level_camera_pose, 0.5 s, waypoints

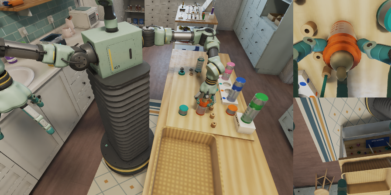R -368 388 304, 0 100 0, 79 0 61, 142, tips 0 -82 147, 71 41 147, -71 41 147. L 350 668 678, 0 100 0, -99 0 -13, 50, tips 0 33 145, 28 -17 145, -29 -17 145. Base. Camera 780, 0 68 73, 100 0 0
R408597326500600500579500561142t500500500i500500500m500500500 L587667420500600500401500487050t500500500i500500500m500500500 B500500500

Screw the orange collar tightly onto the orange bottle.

L588666420500600499401500487058t500505500i504497500m496497500
